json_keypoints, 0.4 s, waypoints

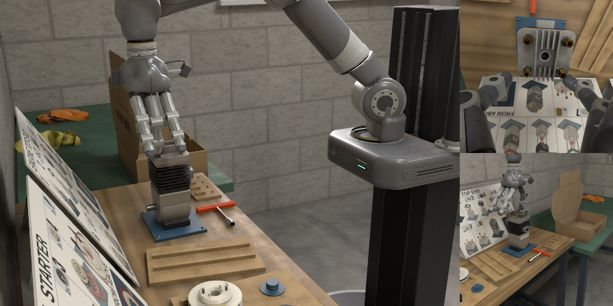R 681 40 1052, -1 2 -100, -1 100 2, 79, tips 0 -50 176, 30 125 157, 0 53 178, -30 124 157. Base. Camera 899 1035 1364, -35 -88 -33, -92 38 -2
{"arm": {"points": [681.7, 37.8, 1172.0, 681.5, -9.2, 1051.0, 680.2, 89.8, 1053.1], "thumb": [0.0, -49.6, 175.8], "index": [30.3, 124.9, 156.8], "middle": [0.0, 52.7, 178.5], "ring": [-30.3, 124.3, 156.7]}, "base": [0.0, 0.0, 0.000]}

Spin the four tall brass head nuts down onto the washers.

{"arm": {"points": [670.3, 65.7, 1170.3, 670.4, 21.3, 1049.5, 669.9, 114.4, 1051.2], "thumb": [0.0, -49.7, 175.8], "index": [30.3, 125.1, 157.0], "middle": [0.0, 46.8, 178.3]}, "base": [0.3, 0.0, -0.001]}
